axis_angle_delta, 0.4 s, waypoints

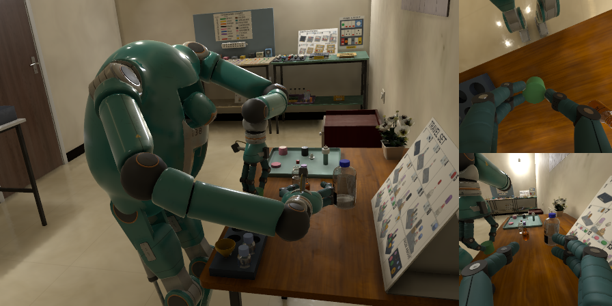R 498 -181 150, 1 99 -16, 100 -1 0, 51, tips 0 -34 145, 12 34 147, -12 33 146. L 327 -49 81, -2 -1 -100, 35 94 -2, 29, tips 0 23 144, 12 -23 146, -12 -24 147. Base. Camera 627 -1092 587, -32 88 -34, 95 31 -8

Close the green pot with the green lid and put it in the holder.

right position: 0.0 0.0 0.0; gripper: 5.1; thumb: 0.0 0.0 0.0; index: 0.0 0.0 -0.1; middle: 0.0 0.1 0.0
left position: -0.4 -12.6 -0.2; rotation: -0.04 -0.02 -1.00 15.6; gripper: 1.4; thumb: 0.0 -2.4 -1.1; index: 0.0 1.9 -0.7; middle: 0.0 2.2 -0.8
base: 0.0 0.0 0.0
